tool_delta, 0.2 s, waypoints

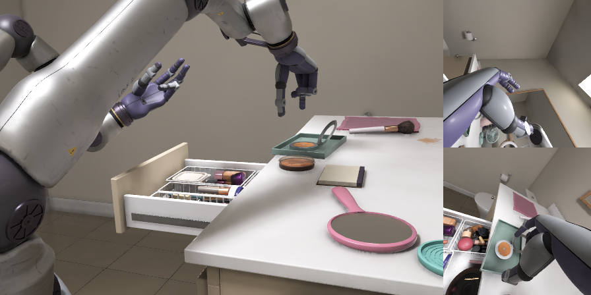R 166 145 1001, 0 100 2, 70 -2 71, 50, tips 17 1 137, 27 100 138, 5 36 98, -11 31 88. L -125 42 1039, 67 -65 -36, -49 -2 -87, 85, tips 17 0 137, 27 -102 138, 6 -102 138, -11 -30 88. Camera 427, -1 23 97, 100 4 0

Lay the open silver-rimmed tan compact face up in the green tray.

R500458479500500500501t500500500i500500500m500500499r500500500 L500500500500500500501t500500500i500500500m500500500r500500499
